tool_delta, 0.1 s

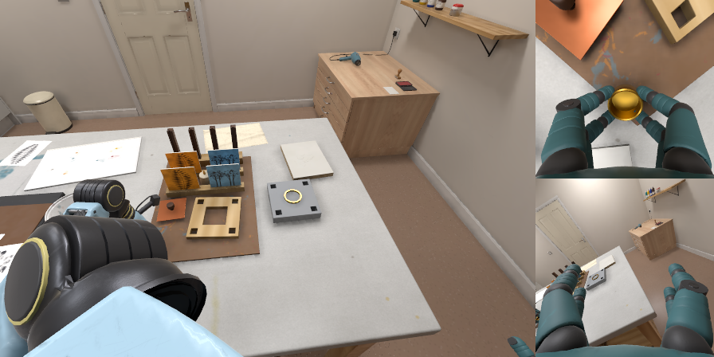R 383 378 65, 2 16 99, 90 43 -9, 112, tips 19 -66 131, 19 66 131, -19 66 131, -19 -66 131. L -326 598 354, 8 99 9, 78 0 -63, 27, tips 19 22 130, 19 -21 130, -19 -19 130, -19 20 130. Base. Head 45 45. Camera 624, 0 70 71, 100 0 0

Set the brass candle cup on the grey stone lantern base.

R500500500 L504501486500500500485t499487495i500523490m500521491r500477490 B500500500 E500500
